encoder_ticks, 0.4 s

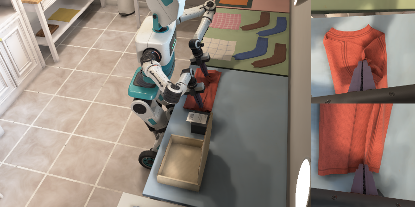R joints 96 56 -118 142 -127 75 7, 357 -207 32, 34 -2 -94, 94 -6 34, 2. L joints 100 29 -118 136 -121 73 21, 352 101 37, 34 -2 -94, 94 -6 34, 2. Torso joints 312. Base. Camera 508 -1650 1452, -22 69 -69, 97 23 -7
3136,2681,709,3661,603,2898,2125,2,3190,2378,702,3599,668,2884,2283,2,312,0,0,2048

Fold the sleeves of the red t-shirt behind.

3139,2678,712,3655,619,2897,2119,17,3192,2378,708,3587,694,2877,2264,12,312,0,0,2048
